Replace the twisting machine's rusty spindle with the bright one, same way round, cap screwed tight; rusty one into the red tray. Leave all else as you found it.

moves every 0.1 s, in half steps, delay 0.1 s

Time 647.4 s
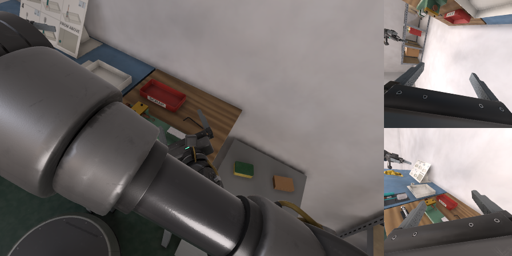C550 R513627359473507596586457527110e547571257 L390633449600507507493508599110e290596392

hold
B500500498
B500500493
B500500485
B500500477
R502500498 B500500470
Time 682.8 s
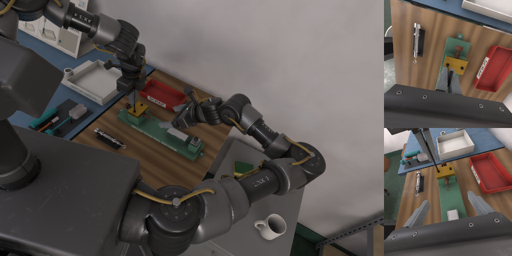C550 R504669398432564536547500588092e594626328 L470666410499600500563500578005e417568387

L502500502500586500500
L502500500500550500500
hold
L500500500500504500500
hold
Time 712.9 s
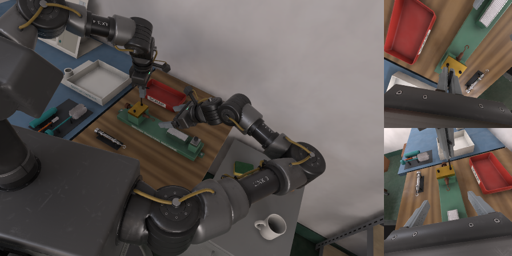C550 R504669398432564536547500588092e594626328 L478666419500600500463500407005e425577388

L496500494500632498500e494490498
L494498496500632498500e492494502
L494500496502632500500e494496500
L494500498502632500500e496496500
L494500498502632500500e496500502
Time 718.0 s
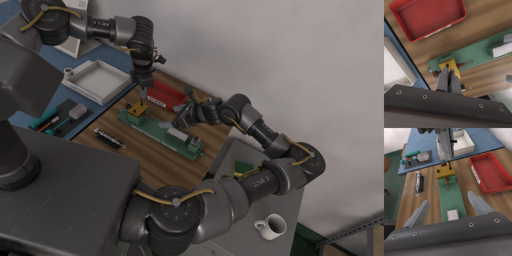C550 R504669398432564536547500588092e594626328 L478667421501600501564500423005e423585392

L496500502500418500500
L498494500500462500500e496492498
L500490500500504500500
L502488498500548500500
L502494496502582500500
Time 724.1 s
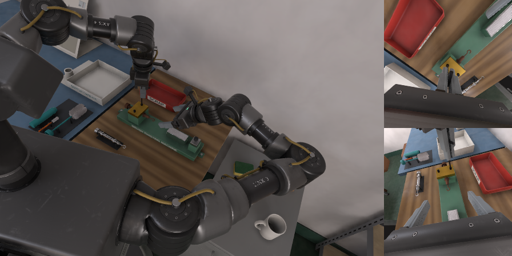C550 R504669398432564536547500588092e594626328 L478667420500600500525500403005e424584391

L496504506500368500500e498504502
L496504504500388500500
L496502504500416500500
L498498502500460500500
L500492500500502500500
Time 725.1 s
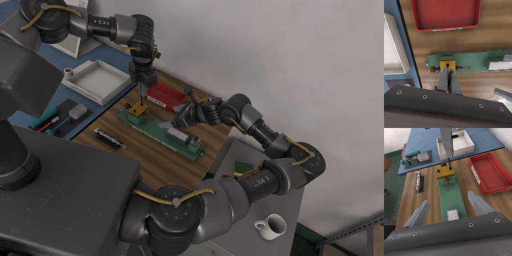C550 R504669398432564536547500588092e594626328 L478666421500600500556500417005e424580390

L500500494500630500500
L498500494500632500500
L500498492500632500500e502484490
L496500494500634500500e494492498
L496500496500632500500e492496500
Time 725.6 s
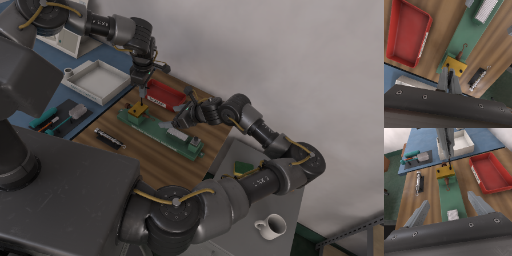C550 R504669398432564536547500588092e594626328 L478666419500600499454500411005e425576387

L494500498500632500500e494496500
L494498496500632500500e494498502
L494500496500632500500
L494500498500632500500e492498502
L494500502500632500500e494500502
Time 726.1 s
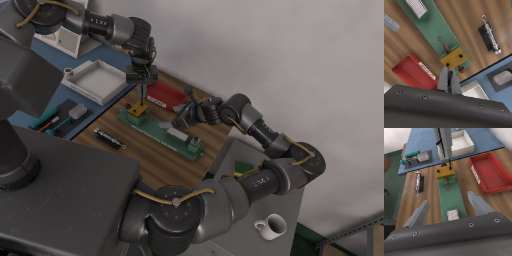C550 R504669398432564536547500588092e594626328 L477666418500600499400500498005e424575387

L492500504500632498500e492500504
L494500504500632500500e496500502
L496500504500632500500e496500502
L498498504500632500500e498502502
L498500506500632500500e498504502
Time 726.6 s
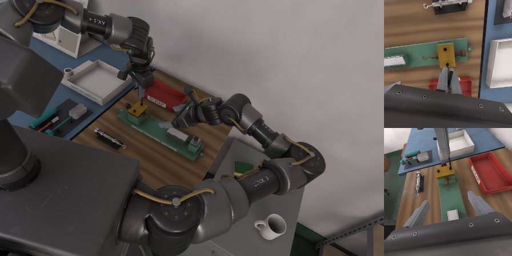C550 R504669398432564536547500588092e594626328 L476666419500600500451500587005e423575388

L498500506500630500500e500502500
L500500506500632500500e502500498
L502498506500632500500e502500498
L502500504500628500500e502504500
L502500504500610500500
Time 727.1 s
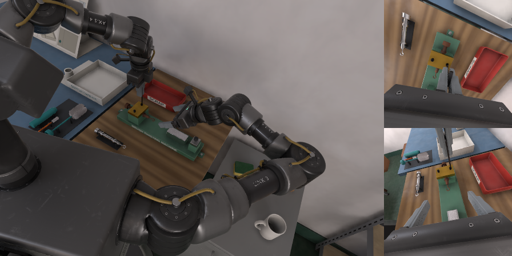C550 R504669398432564536547500588092e594626328 L476665421500600500554500584005e423576388

L502500502500586500500e504498496
L502498502500550500500
L502500500500522500500
hold
hold
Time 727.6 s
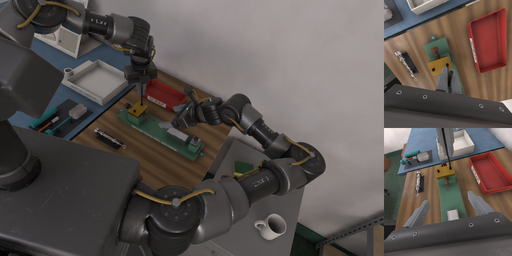C550 R504669398432564536547500588092e594626328 L476666421500600500588500548005e424575387

hold
L498502500
L498504500500496500500
L496508500500486500500
L498508498500470500500
L496506498500448500500
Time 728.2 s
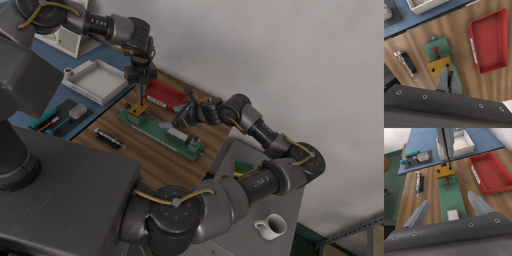C550 R504669398432564536547500588092e594626328 L476667421500600500585500552005e424576388

L496504498500426500500
L496504496500402500500
L496504496500382500500
L498504494500368500500
L498504494500366500500
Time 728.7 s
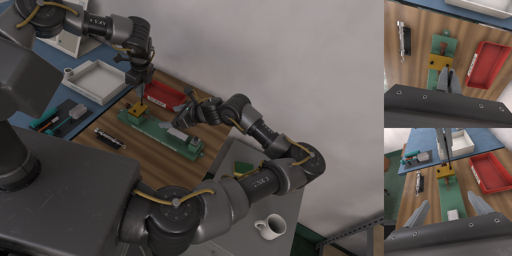C550 R504669398432564536547500588092e594626328 L475667420500600500529500596005e421581391

L500504494500366500500e494516510
L502504494500364498500e496502504
L504504496500366500500e502498498
L504504496500366500500e502504500
L506504498500366500500e504504500
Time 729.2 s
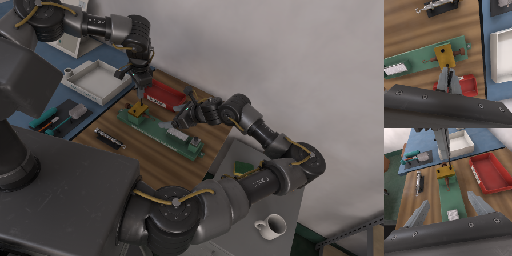C550 R504669398432564536547500588092e594626328 L476667419500600500429500570005e421583392

L506504498500364500500e502502500
L506504500500366500500e504500498
L506504502500366500500e506504498
L506504504500366500500e508506498
L504504504500366500500e506506500
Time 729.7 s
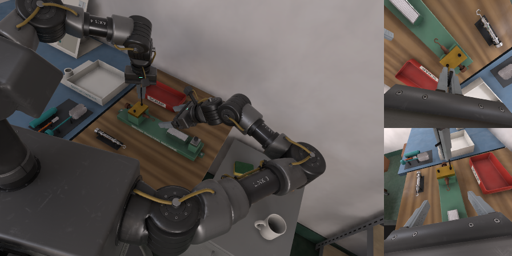C550 R504669398432564536547500588092e594626328 L477667418500600500405500470005e422583392

L504504506500366500500e504502498
L502504506500364500500e504504500
L502504508500364500500e506506500
L500504508500364500500e504508502
L498504508500364500500e504500498
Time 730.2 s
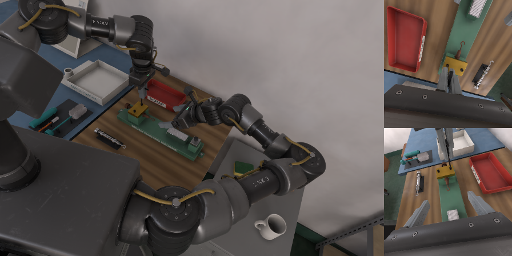C550 R504669398432564536547500588092e594626328 L478666419501600500482500402005e423584392

L498504508500366500500e502504500
L496504506500366500500e504502500
L494504506498368500500e500504502
L494504504498388500500
L496504504498416500500
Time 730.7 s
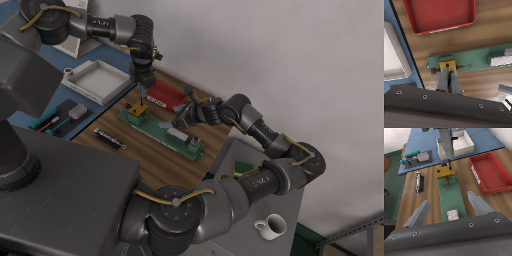C550 R504669398432564536547500588092e594626328 L478666421501600500578500437005e423584392

L498498502500460500500
L500494500500502500500
L502492498502548500500e502476490
L502494496500582500500
L502498494500610500500
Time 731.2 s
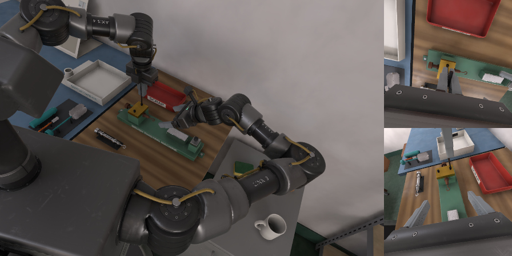C550 R504669398432564536547500588092e594626328 L478666421501600501582500443005e423582391

L502500494500622500500
L502500494502628500500
L502498494502630500500
L500498494500630500500
L498498494500632500500e502484492
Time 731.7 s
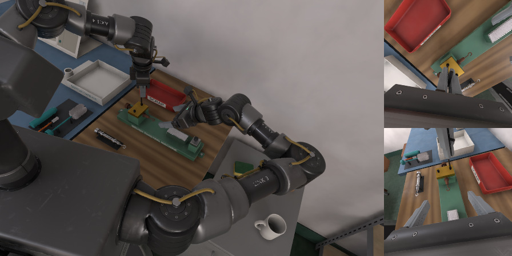C550 R504669398432564536547500588092e594626328 L478665420501600500496500400005e424577388

L496500494500632500500e496492498
L496500496500632500500e494498502
L494500496500634500500e496498500
L494500496500634500500e494496500
L494500496500632500500e494496500
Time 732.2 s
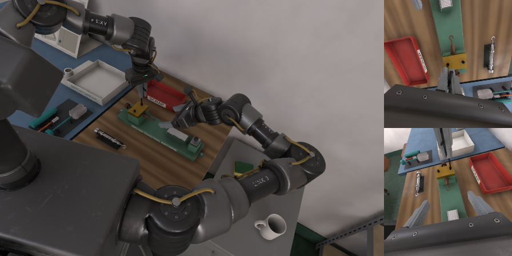C550 R504670398432564536547500588092e594626328 L477665419500600500410500457005e424575387

L494500498500632500500e494498502
L494500502500632500500e494498502
L494500504500634500500e494500502
L494500504500632500500e496498500
L496500504500630500500e496500500
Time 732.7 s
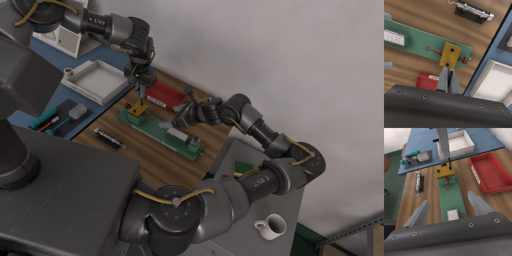C550 R504669398432564536547500588092e594626328 L476666419500600500419500559005e423575388

L496498504500630500500e498498500
L498498506500632500500e498500500
L498500506500634500500e500500500
L500500508500634500500e500506502
L502500506500632500500e500506502
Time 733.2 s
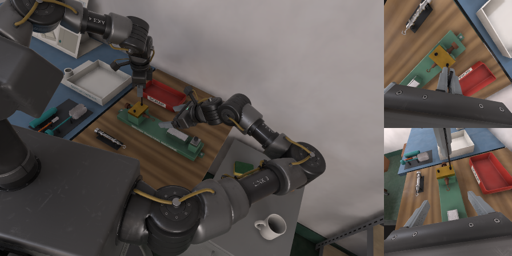C550 R504669398432564536547500588092e594626328 L475666420500600500513500599005e423575388

L504500506500630500500e502508502
L502500504500610500500
L502500502500586500500
L502498500500550500500
hold
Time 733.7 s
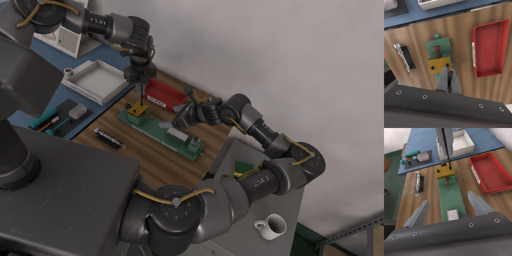C550 R504669398432564536547500588092e594626328 L476666421500600500585500552005e424575387

L500500500500504500500
hold
hold
L498502500
L498504502
L498508502500488500500
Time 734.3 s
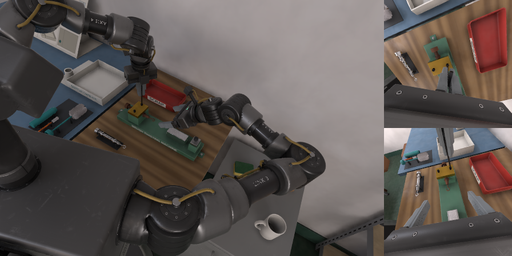C550 R504669398432564536547500588092e594626328 L476666421500600500588500548005e424575387

L498508500500472500500
L496506498500448500500
L496506498502428500500
L496506498500400500500
L496506496500382500500
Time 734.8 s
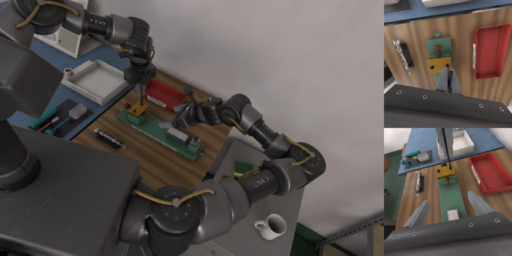C550 R504669398432564536547500588092e594626328 L476666421500600501565500576005e422578389

L498506496500370500500
L498504494500366500500
L500504496500368500500e494522512
L502504496500366500500e496512506
L502504496500366500500e500502500
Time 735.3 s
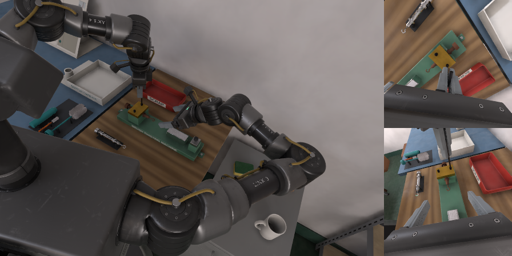C550 R504669398432564536547500588092e594626328 L475666419500600500467500594005e421583392

L504504498500368500500e500502500
L504504498500366500500e502502500
L506504500500366500500e502504500
L506504502500366500500e506502498
L506504502500366500500e506502498
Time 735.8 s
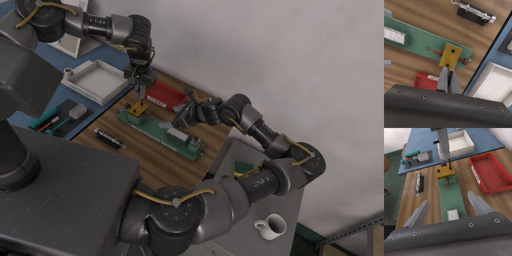C550 R504669398432564536547500588092e594626328 L476666418500600499401500516005e421583392

L506504504500366500500e506506500
L504504506500366502500e506504498
L504504506500366500500e508506500
L502504508500366502500e506504498
L500504508502368502500e502506500
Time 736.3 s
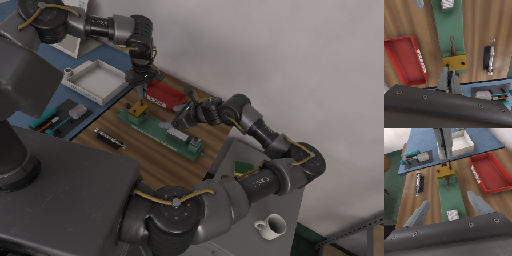C550 R504669398432564536547500588092e594626328 L478666419501600499439500420005e423583392

L500504508500368502500e504502498
L498504508500366500500e502502500
L496504508500370500500e502502500
L496504506500388500500e502500500
L496504506500416502500
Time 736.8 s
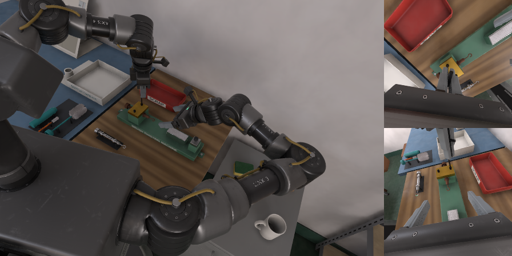C550 R504669398432564536547500588092e594626328 L478666420501600500539500408005e423584392

L496506504500450502500
L498504502
hold
hold
L498498500
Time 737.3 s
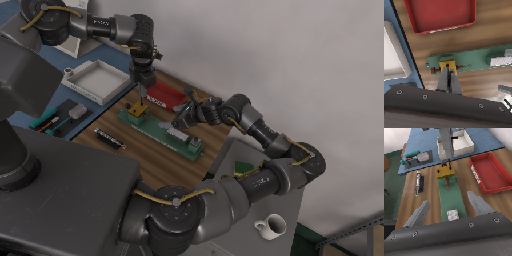C550 R504669398432564536547500588092e594626328 L478666421501600500564500423005e423584392

L498492500
L498482502
L496474500500500498500
L486468502498500494500
R498500500 L470468501498498488500
R486502508 L442472506495498480500e383482535
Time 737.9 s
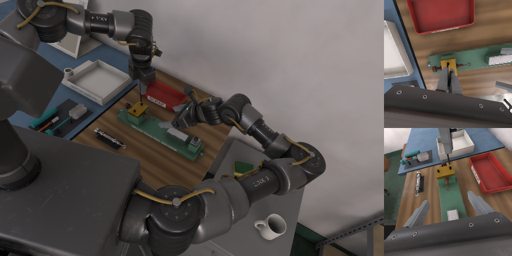C550 R504669398432564536547500588092e594626328 L476661421503600500564499423005e418581393

R468504517 L416476510493496472500e337490541
R439508532 L390480513489494462500e295510542
R413512544 L376484512487494456500e271530528
R394518553e429508596 L368486512485494454500
R390522555e421512594 L366486512485494454500
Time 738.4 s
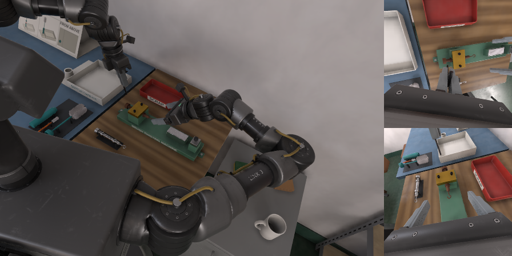C550 R492671405432564536547500588092e585628342 L454656424529595494564476427005e373584401

R407526549 L366482512483494454500
R427528538 L368482512483494454500
R453530525 L382484511485496460500
R472530515 L400486509489496466500
R486524510500500500500 L428490508493496476500
